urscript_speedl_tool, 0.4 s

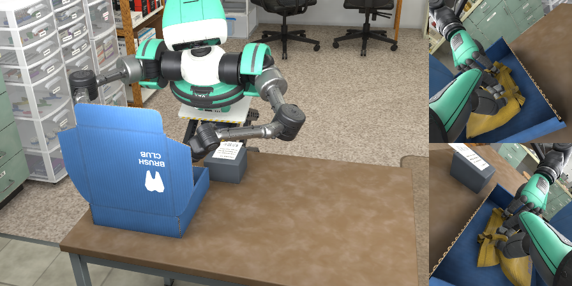R -260 870 1333, 10 99 0, 95 -10 -29, 0, tips 13 43 123, 23 58 126, 2 58 126, -13 50 122, -27 52 110. L -164 871 1304, -7 100 4, 96 8 -28, 0, tips 17 -41 124, 22 -57 127, 4 -56 126, -13 -48 122, -27 -50 109. Base. Camera 926, -3 49 87, 100 5 0

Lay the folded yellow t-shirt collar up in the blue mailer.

speedl(in_tool([0.010, -0.002, 0.015, 0.04, -0.04, -0.02]), a=5) # right
rq_move(255) # right
set_thumb([0.000, 0.000, 0.000]) # right
set_index([0.000, 0.000, 0.000]) # right
set_middle([0.000, 0.000, 0.000]) # right
set_ring([0.000, 0.000, 0.000]) # right
set_little([0.000, 0.000, 0.000]) # right
speedl(in_tool([0.008, 0.001, 0.016, -0.03, -0.03, 0.01]), a=5) # left
rq_move(255) # left
set_thumb([0.000, 0.000, 0.000]) # left
set_index([0.000, 0.000, 0.000]) # left
set_middle([0.000, 0.000, 0.000]) # left
set_ring([0.000, 0.000, 0.000]) # left
set_little([0.000, 0.000, 0.000]) # left
set_base([0.000, 0.000, 0.000])
